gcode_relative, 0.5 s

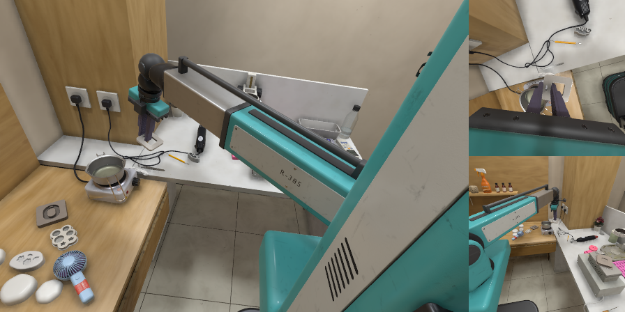R 526 625 203, 12 23 -97, -43 -86 -26, 19. Camera -175 319 702, 79 -2 -61, 7 -99 12

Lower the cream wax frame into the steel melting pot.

G91 G1 X-30.0 Y95.5 Z-24.1 A2.2 B-1.1 C-1.4 S11.7
